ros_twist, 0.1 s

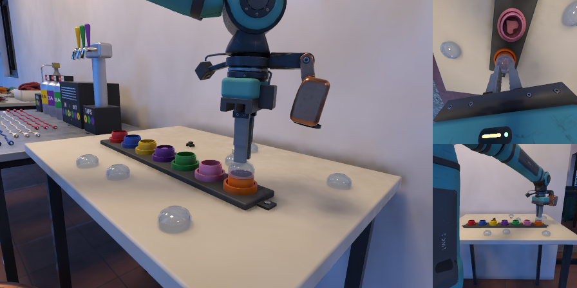R 386 -503 75, 0 0 -100, 99 17 0, 16. Camera 0 -680 191, 84 50 -23, 52 -86 4

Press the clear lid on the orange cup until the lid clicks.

twist: {linear: {x: 0.001, y: 0.005, z: -0.041}, angular: {x: 0.00, y: 0.00, z: 0.00}}
gripper: {position: 0.016}
